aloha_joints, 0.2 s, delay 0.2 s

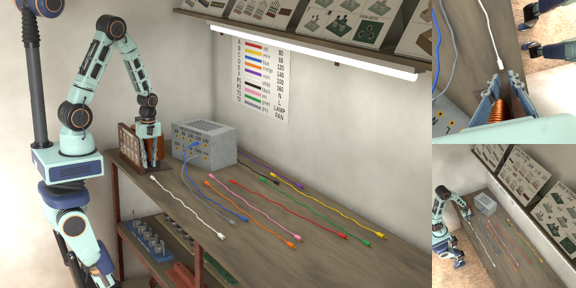R joints -7 23 7 135 -3 21 -73, 354 85 73, 0 3 -100, -100 1 0, 25. Torso joints 422. Base. Camera -508 -2234 966, 43 85 -31, 89 -46 -1
[-0.119, 0.404, 0.124, 2.363, -0.054, 0.372, -1.283, 0.18, 0.422, 0.000, 0.000, 0.000]

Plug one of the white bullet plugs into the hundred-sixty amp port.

[-0.094, 0.436, 0.119, 2.364, -0.064, 0.341, -1.307, 0.18, 0.422, 0.000, 0.000, 0.000]
